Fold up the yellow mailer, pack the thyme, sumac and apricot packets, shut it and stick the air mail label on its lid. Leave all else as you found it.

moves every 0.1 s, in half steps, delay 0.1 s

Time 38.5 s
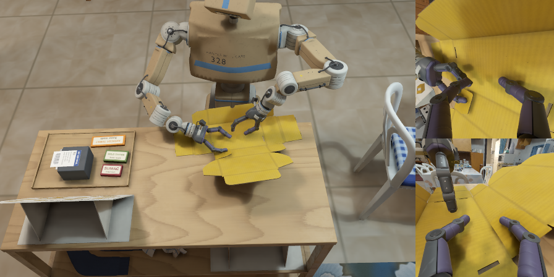C554 R505822479594524476475500403056t500464646i500537647e416809545 L522822493443582491581558512053t500534645i500464647e614762516

R424474537500464500500
R421492543500468500500i500500499
R418506545500472500500i500498500e470440490 Lt500520501
R419514544500478500500e466442497
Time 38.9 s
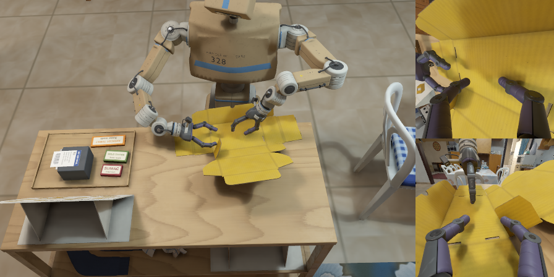C554 R489819487597524499499499400057t500464646i500537646e409796543 L522822493443582491581557512053t500534645i500464647e614762516

R411510535500486500500e464444503
R402502524e469444503
R414500536501494502500e468454513
R432502562500488504500e461464524
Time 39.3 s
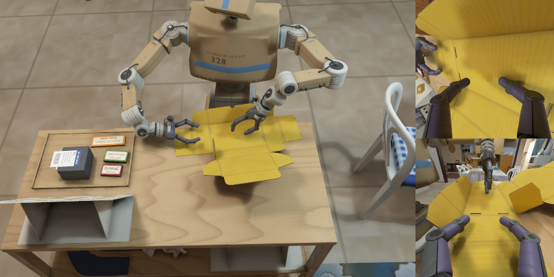C554 R471821493597524506507499400056t500464646i500536647e402788545 L522822493443582491581557512053t500534645i500464647e614762516

R456508585500482504500e460478534
R474510600499480505500e456488543
R490510602499478505500e465492542
R501510602500478504500e471496541
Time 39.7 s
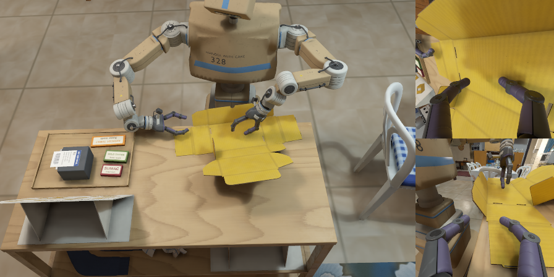C554 R460823509595527516517499401056t500464646i500536647e392784554 L522822493443582491581557512053t500534645i500464647e614762516

R540506574501484502500
R576498540
R563486497501502497500
R533474459502508492500
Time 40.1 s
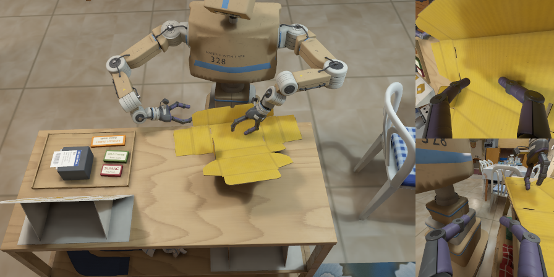C554 R467825525592529526528500404056t500464646i500536647e388787561 L522822493443582491581557512053t500534645i500464647e614762516

R524470448502512492500
R535470450500516496500
R550472467499518498500
R561472482500518500500 Lt500519502
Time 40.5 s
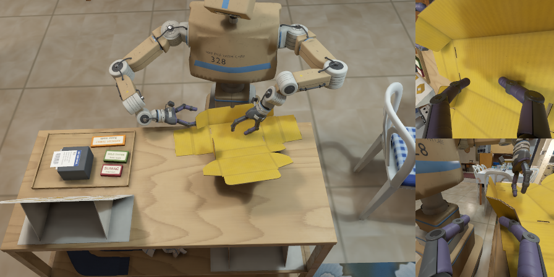C554 R474820515595525519520500402054t500464646i500535647e392790557 L522822493443582491581557512053t500534645i500464647e614762516

R562480502500514500500i500502500
R561490519499508498500
R555502532i500502500
R549512538
